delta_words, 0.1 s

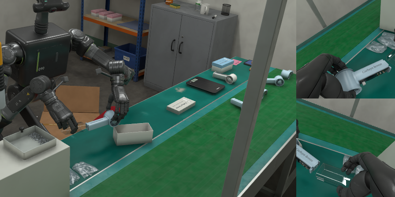R -251 838 1385, 22 95 22, 70 0 -72, 35, tips 15 21 124, 24 70 126, 7 71 125, -10 42 56, -22 42 51. L -87 826 1511, -25 96 -15, -54 0 84, 51, tips 16 -14 124, 20 -80 125, 4 -79 125, -13 -79 121, -27 -76 109. Camera 965, 4 43 90, 100 -10 0

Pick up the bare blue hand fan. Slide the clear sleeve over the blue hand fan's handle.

R right 1 down 1 tipaway 0 close 15t502520496i498490498m500491497r500500500l500500500 L right 0 close 15t500478497i500512498m500506499r500502500l500500500
